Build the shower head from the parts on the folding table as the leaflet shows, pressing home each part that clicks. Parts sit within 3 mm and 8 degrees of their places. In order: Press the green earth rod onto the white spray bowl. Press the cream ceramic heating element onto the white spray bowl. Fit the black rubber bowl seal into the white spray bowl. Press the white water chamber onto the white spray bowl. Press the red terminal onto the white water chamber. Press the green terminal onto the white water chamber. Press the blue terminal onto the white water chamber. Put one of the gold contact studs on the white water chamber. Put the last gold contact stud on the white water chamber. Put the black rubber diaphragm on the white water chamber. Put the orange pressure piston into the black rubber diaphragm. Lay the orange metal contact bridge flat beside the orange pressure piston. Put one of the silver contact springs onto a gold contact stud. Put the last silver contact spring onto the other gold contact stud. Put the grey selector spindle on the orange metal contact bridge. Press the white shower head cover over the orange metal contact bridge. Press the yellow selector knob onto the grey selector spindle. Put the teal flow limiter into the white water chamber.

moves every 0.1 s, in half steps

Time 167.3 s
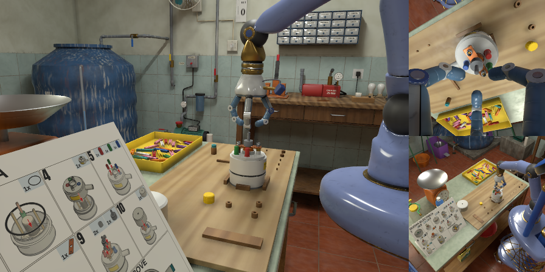C515 R530550460498600502404499472039t500472632i524513633m476514633e596453422

R508500521 B496512500
R506500520 B497510500
R505498513 B497507500
R504498511 B498505500
hold
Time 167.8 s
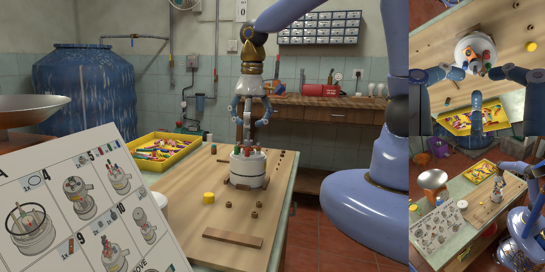C515 R530550459498600502404499472039t500472632i524513633m476514633e594453418

hold
hold
hold
R497498497
R484490486t500495501i505503501m495503501
